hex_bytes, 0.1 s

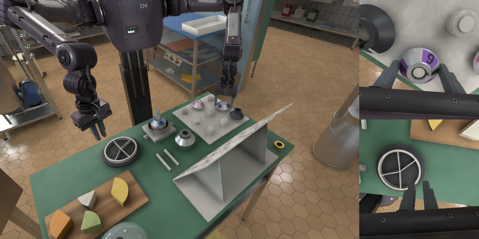R -283 498 477, 0 100 -1, -63 -1 -78, 13. L 233 632 830, 0 100 0, -96 0 30, 71. Base. Camera 1505, 0 67 75, 100 0 0

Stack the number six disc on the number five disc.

800800800800800800E2083483474F7FF80181D79B800800800
